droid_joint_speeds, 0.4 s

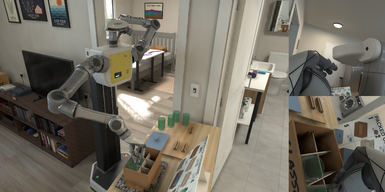R joints 31 72 -52 106 50 -38 -5, 644 -429 145, 25 -31 -92, 67 74 -6, 0, tips 17 43 135, 18 55 136, 7 48 68, -11 47 60. L joints 54 120 74 139 -43 71 -53, 53 90 679, 36 -80 -48, -88 -11 -47, 104, tips 9 10 133, 25 -112 135, 6 -113 135, -11 -113 131. Torso joints 921. Camera 1196 -1059 904, -57 71 -41, 78 63 0

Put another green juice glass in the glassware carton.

[-0.06, -0.10, -0.02, -0.10, -0.09, 0.07, -0.01, 1.00, 0.000, 0.001, -0.002, 0.001, 0.004, 0.004, 0.000, 0.000, 0.000, 0.000, 0.000, 0.000, 0.00, 0.00, 0.00, 0.00, 0.00, 0.00, 0.00, 0.00, 0.000, 0.000, 0.000, 0.000, 0.000, 0.000, 0.000, 0.000, 0.000, 0.000, 0.000, 0.000, 0.000]
